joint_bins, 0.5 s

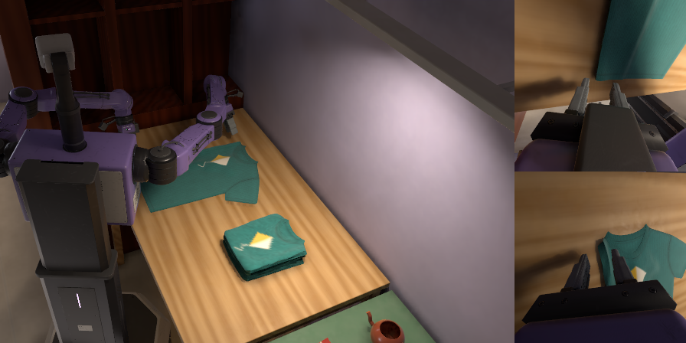R joints 86 34 88 38 -68 -122 -73, 615 -469 845, -22 -38 -90, -84 -40 37, 41. L joints 93 8 79 81 -35 -93 31, 425 -78 846, -33 -16 -93, -83 -41 37, 41. Torso joints 671. Base. Camera -1167 -436 2119, 76 -7 -64, -2 -100 8

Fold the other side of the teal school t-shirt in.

147 174 137 181 151 131 137 122 165 112 126 140 128 125 160 134 128 128 128 128
